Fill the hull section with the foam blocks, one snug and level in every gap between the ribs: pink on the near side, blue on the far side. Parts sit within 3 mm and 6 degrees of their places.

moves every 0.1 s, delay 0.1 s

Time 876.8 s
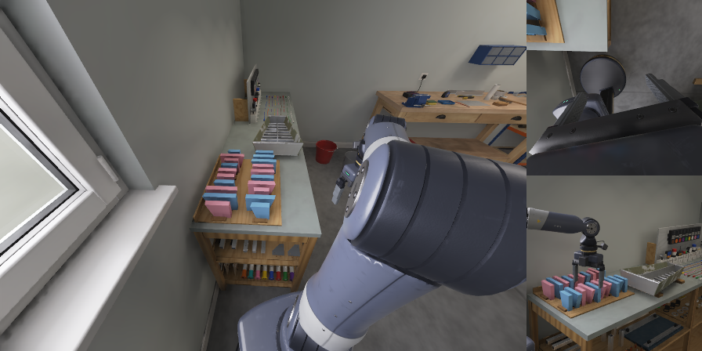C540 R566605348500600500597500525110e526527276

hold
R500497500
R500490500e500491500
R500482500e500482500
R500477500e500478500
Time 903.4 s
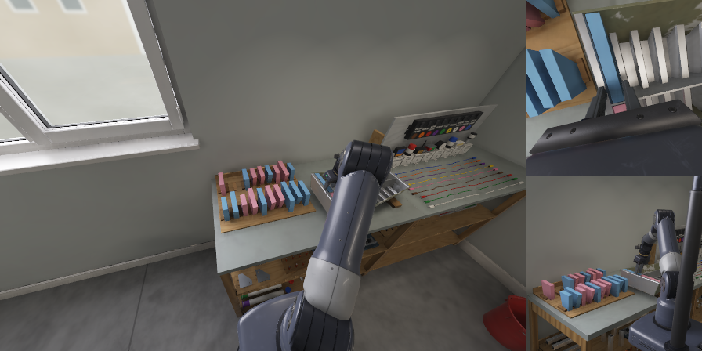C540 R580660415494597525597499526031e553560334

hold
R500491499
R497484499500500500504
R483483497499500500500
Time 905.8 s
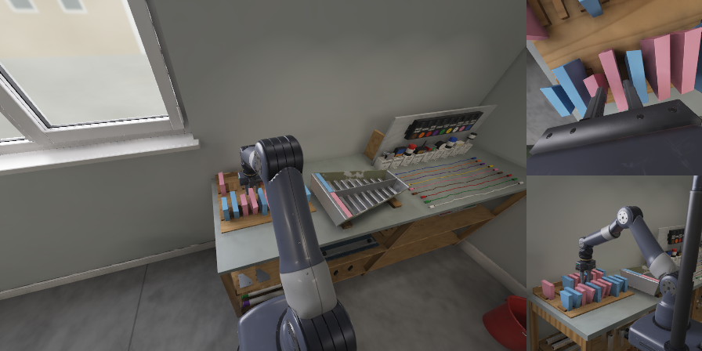C540 R482659405500600501597499526035e503556335

hold
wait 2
R502499500
hold
R502499499
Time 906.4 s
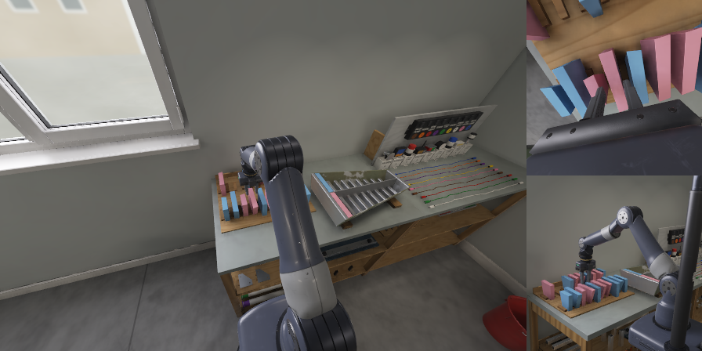C540 R482659405500600501597499526035e504556335

hold
hold
R500508499499499500500
R500517500499499500497
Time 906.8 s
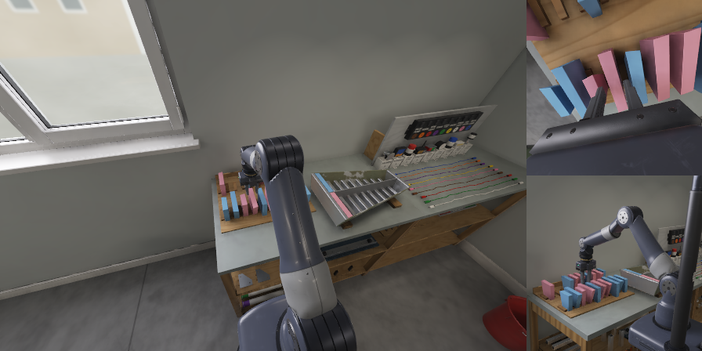C540 R482659405500600501597500526035e504556335

R501521500
R501518499500500500497
R501510499
R501503499500500500497
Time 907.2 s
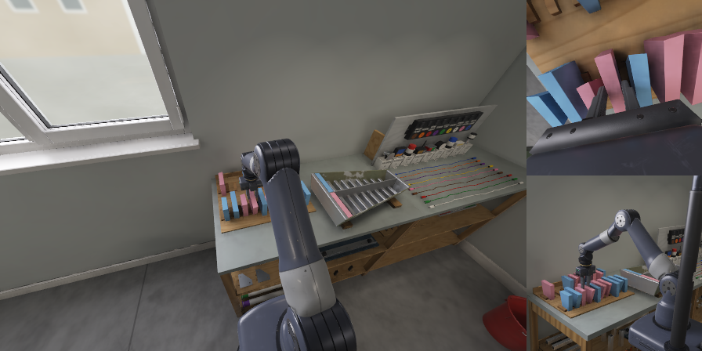C540 R482668405500600500596500526029e503560338

hold
R501498499501500500497
R500497499
R500495499500500500497
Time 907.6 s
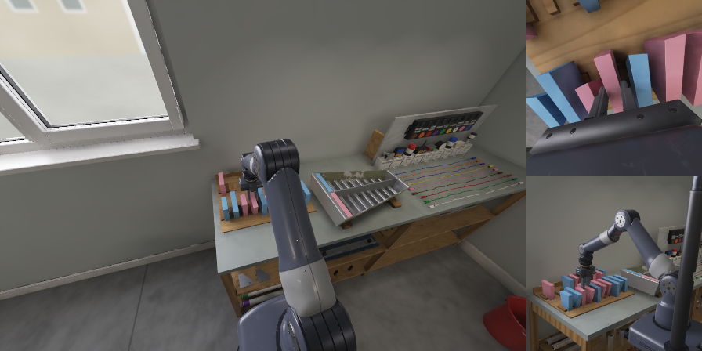C540 R482668405500600501596499526024e503560338

R501488499
R501480499500500500497
R501466499
R501453499500500500497
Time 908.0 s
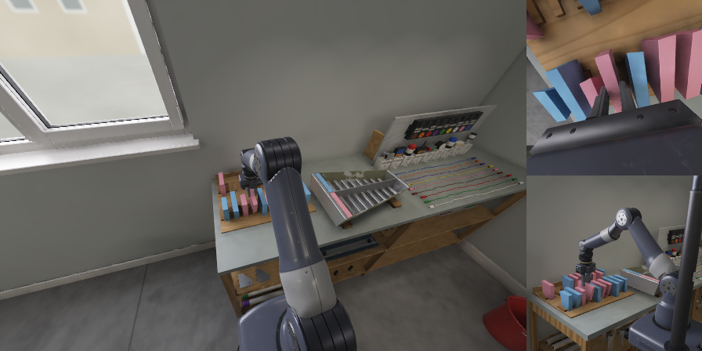C540 R482663405501600501596499526021e503558336

R505443499
R513442498
R532457497500500500497
R551473496
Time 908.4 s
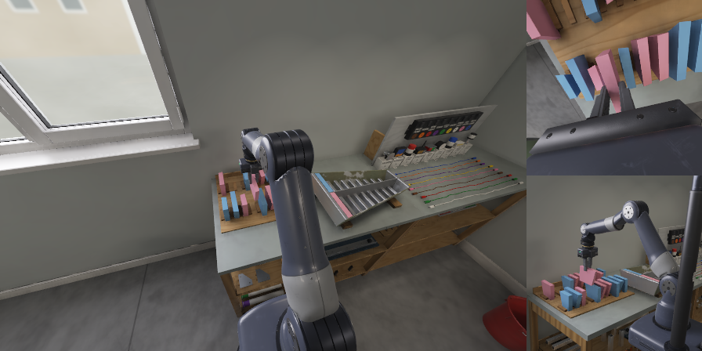C540 R486638405500600501596499526019e507550329

R562487495
R564496495
R565500495
R566500496500500500500
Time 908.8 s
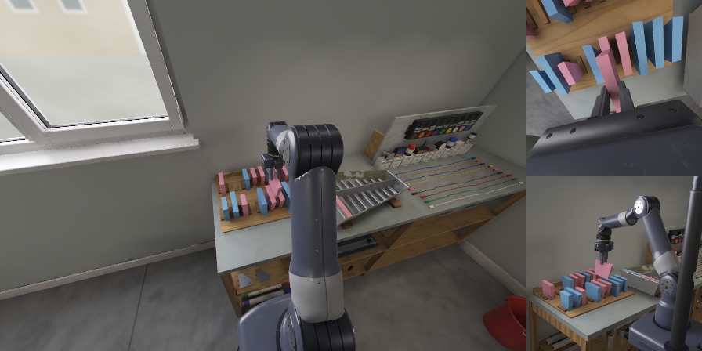C540 R512633403500600501596500526018e518544324

R565499495
R565499495
R565499495
R563500495
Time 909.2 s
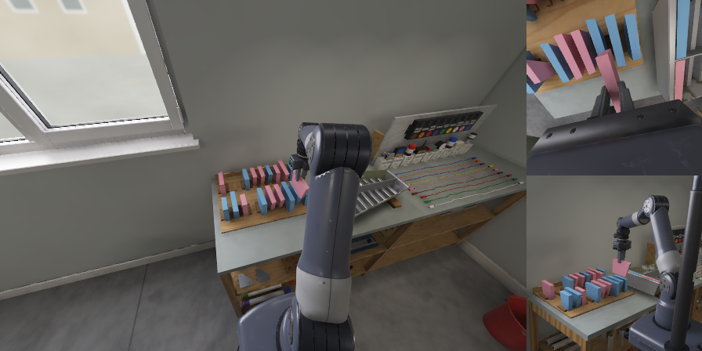C540 R540633401500600501596500526018e529543322

R565500495
R564499496
R565499496
R564499495
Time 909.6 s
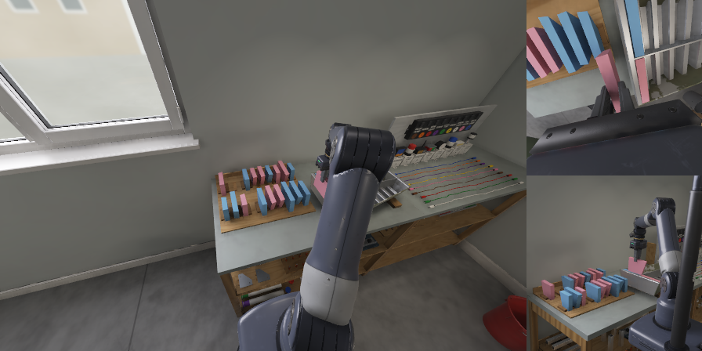C540 R569633399500600501596500526018e541545323

R563500495
R563500495
R556503496500501500500
R547507496
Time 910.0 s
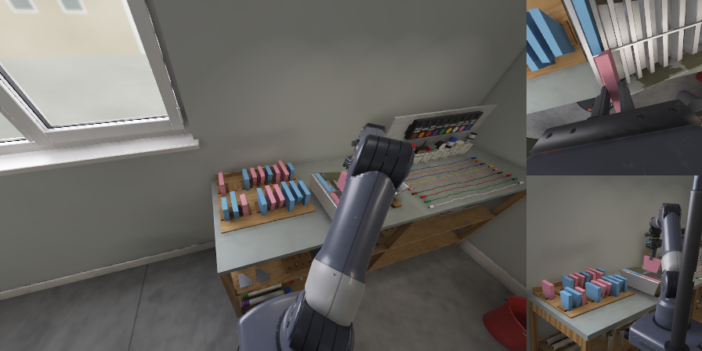C540 R596633397499600501597500526018e554552325

R531511497
R515511499
R505507499
hold
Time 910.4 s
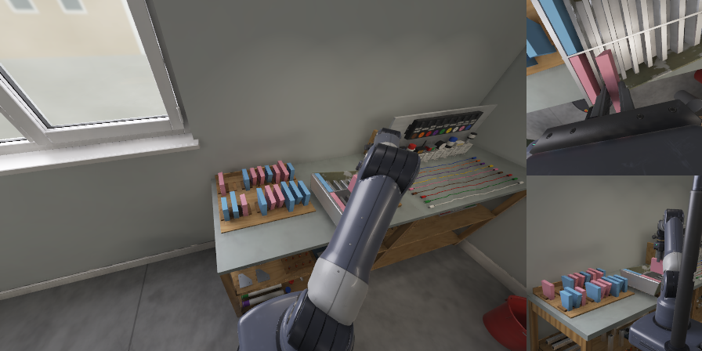C540 R608638396499600500597501526018e562558328

hold
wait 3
R498499500
hold
hold
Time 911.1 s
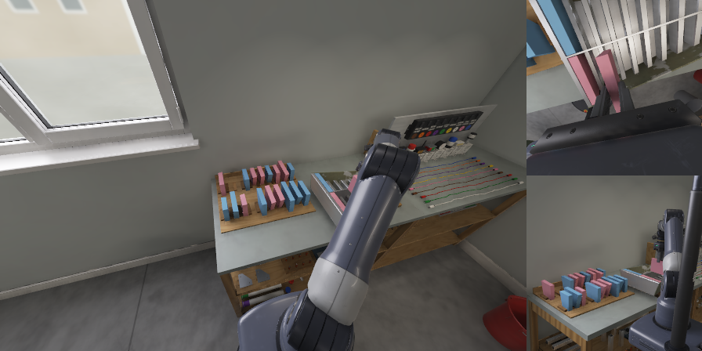C540 R608638396500600500597500526018e562558328

R499499499
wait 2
R500507499
R500516499
R499525500
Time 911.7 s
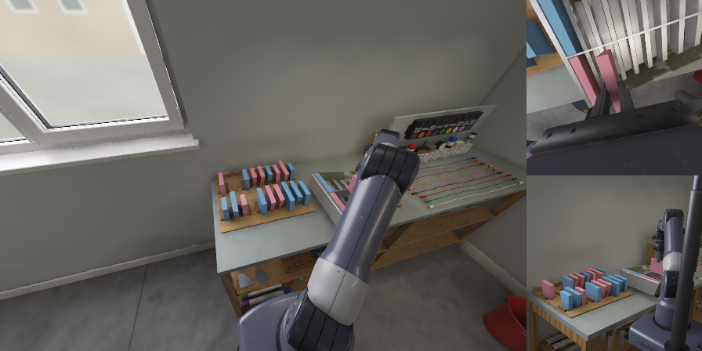C540 R608639396500600501597500526018e562559328

R499530501
R499533502
R499532502
R499529502
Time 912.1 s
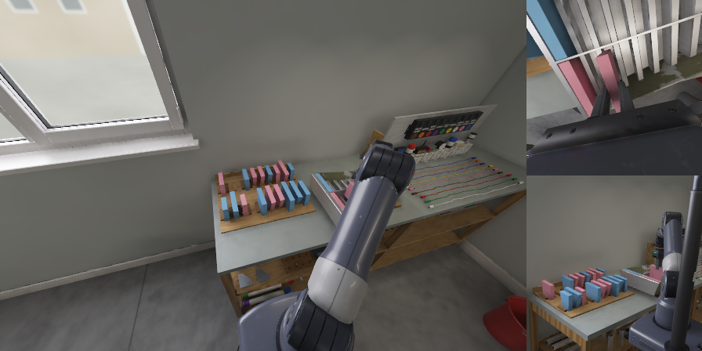C540 R608652397499600500597500526018e564563331

R499524502
R499515501
R499509500501500500513
hold
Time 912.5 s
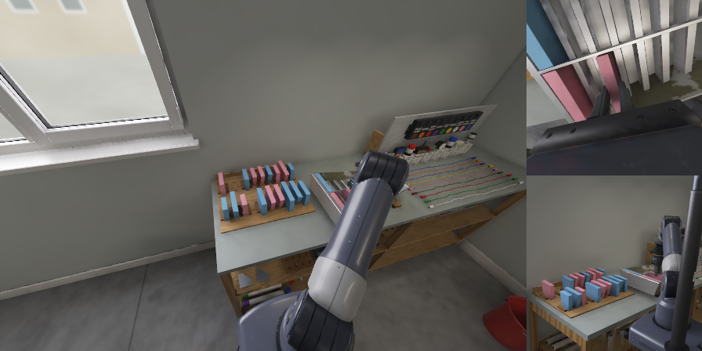C540 R607663398499600500597500526018e565568334

R500500499500500500500
hold
hold
hold
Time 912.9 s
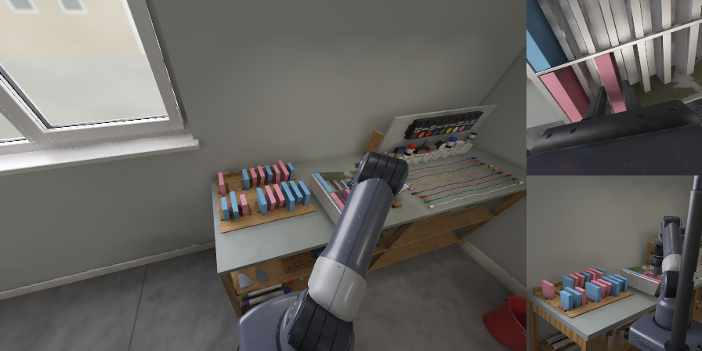C540 R608664398499600501597500526031e565568334

R499490499
R497481499500499500504
R485475501500497500500
R471475504499493499500
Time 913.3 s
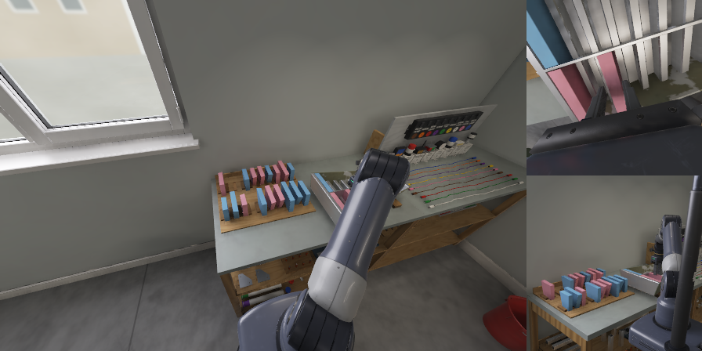C540 R606659398499600501596500527035e565566333

R455482507498484499500
R443492509497474499500
R439498509496468498500
R437500509496464497500
